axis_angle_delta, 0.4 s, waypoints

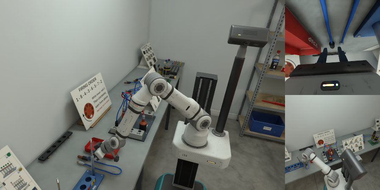R 363 -565 847, 2 -74 -67, 100 2 1, 34. Base. Camera 1143 -61 1716, -86 -24 -45, -30 95 6

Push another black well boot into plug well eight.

position: 0.0 -3.3 -3.0; rotation: -0.65 0.63 0.43 0.5
base: 0.0 0.0 0.0
